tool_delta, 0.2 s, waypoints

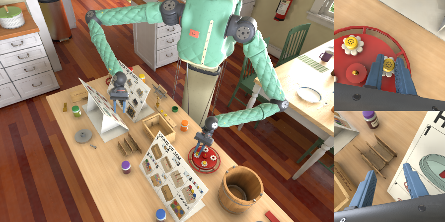R -254 1055 976, 2 74 -67, -100 0 -2, 46. L 253 1197 771, -36 77 -53, -82 1 57, 19. Base. Camera 2053, 4 73 68, 100 -5 0

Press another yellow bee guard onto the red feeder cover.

R500500500 L494500508499501500481 B500500500
